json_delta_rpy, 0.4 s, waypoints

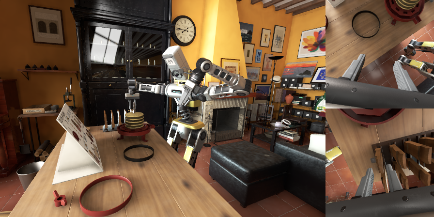R 381 -243 179, -1 0 -100, 94 -33 0, 28. L 404 332 306, 20 -43 -88, -91 -42 0, 62. Base. Camera 998 864 425, -64 -74 -20, -76 65 2

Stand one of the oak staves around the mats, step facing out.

{"right": {"position": {"x": 0.1, "y": -1.3, "z": -35.5}, "rotation": {"roll": 0.0, "pitch": -0.2, "yaw": -0.1}}, "left": {"position": {"x": -0.1, "y": 0.0, "z": 0.0}}}
